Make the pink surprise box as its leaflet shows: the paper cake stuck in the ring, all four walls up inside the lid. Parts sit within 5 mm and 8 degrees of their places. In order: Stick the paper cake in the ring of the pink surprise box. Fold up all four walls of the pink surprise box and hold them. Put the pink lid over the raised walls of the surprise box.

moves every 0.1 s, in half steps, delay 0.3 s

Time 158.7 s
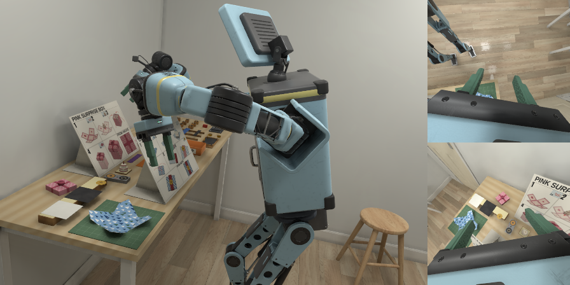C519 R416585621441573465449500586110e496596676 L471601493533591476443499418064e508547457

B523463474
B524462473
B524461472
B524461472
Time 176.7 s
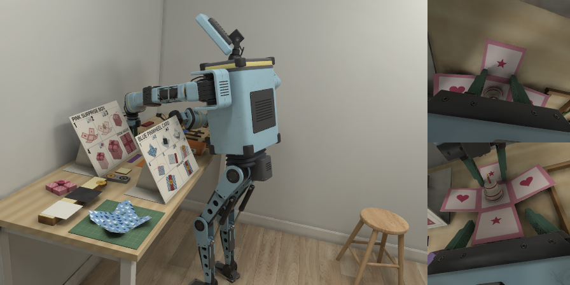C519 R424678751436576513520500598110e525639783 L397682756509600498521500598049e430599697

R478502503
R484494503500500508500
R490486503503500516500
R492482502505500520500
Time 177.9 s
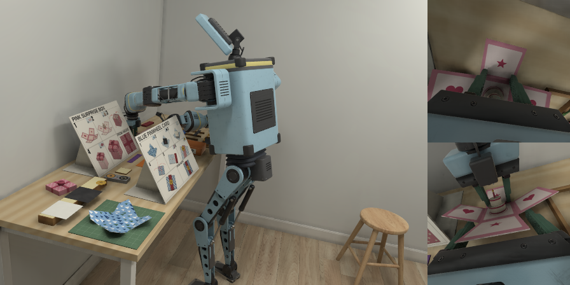C519 R413674753420557517521500598110e524640781 L397682756509600498521500598049e430599697

R486512503 L500496500500500498500
L508490496498500492500
R498500500 L516486495497502488500
L516492495497502488500
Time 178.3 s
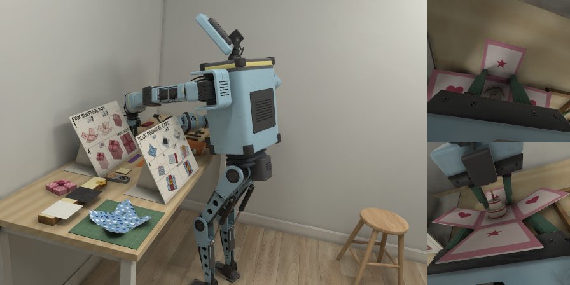C519 R409678754419557517521500598110e522639779 L397682756511599498521500598049e430599697

L510500497497500490500
L506504498
hold
hold
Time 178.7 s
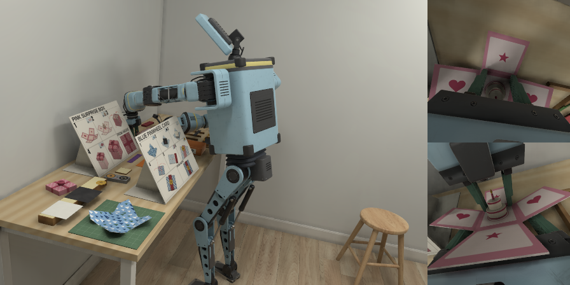C519 R409677754419557517521500598110e522638779 L399680755518598496522500598049e431599698

L500500500
hold
hold
R490502503500500504500 L502502500
R480504505502500506500 L504504500
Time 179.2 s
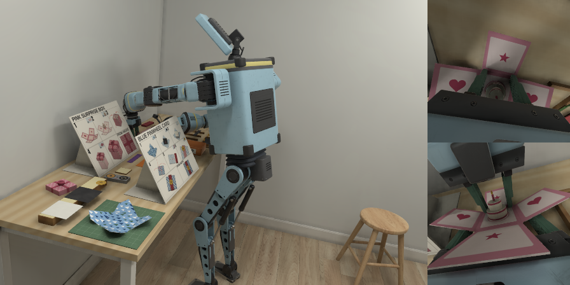C519 R409677754419557517521500598110e522638779 L400681755518598496522500598049e431599698

R472504506502500508500 L504506498
R466504506501500510500 L504506498
R464504506501500510500 L506508498
R464504508503500510500 L508508498
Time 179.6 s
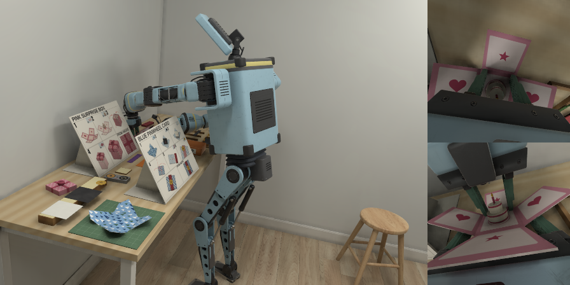C519 R405678755417553518521500598110e520637777 L400681755518598496522500598049e431599698

R470502506503500510500
R478502503502500508500
hold
hold
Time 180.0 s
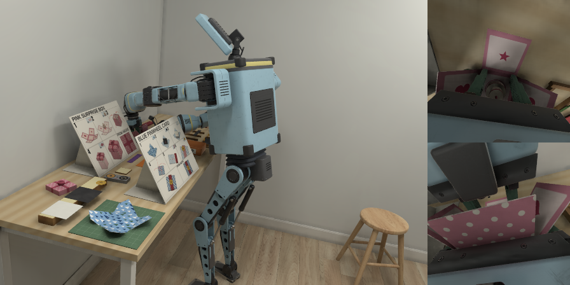C519 R398679756413546518521501598110e516635772 L401681755518598496521500598049e431599697

hold
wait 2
R496500500500500500490 L504506500500500498492
R496500500500500500490
R496500500500500500490
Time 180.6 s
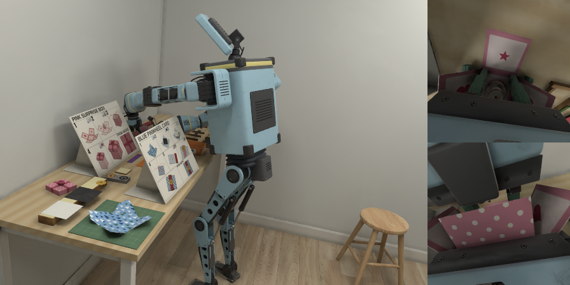C519 R397679756413545518521500598110e515635771 L401681755518598496521500598049e431599697

R496500500500500500490
R498500500500500500490
R498500500500500500490
R498500500500500500494
